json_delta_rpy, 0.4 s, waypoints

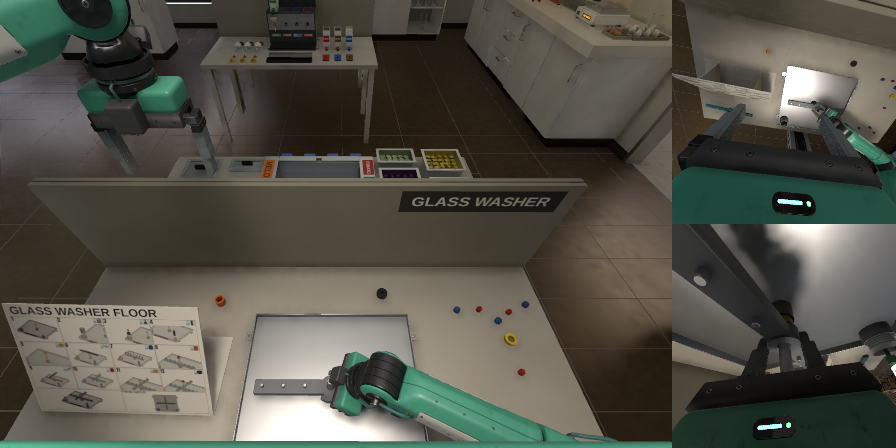R 330 14 80, 15 48 -86, -95 30 0, 45. L 505 249 583, 0 0 -100, 0 -100 0, 110. Base. Head 0 48. Camera 133 1 867, 67 0 -75, 0 -100 0

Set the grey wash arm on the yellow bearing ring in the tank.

{"right": {"position": {"x": 0.9, "y": -0.3, "z": -9.7}, "rotation": {"roll": 0.0, "pitch": -0.1, "yaw": 0.0}, "grip": 0.32}, "left": {"position": {"x": 0.1, "y": 0.1, "z": 0.0}}, "base": {"forward": 0.0, "left": 0.1, "turn_left": 0.0}}
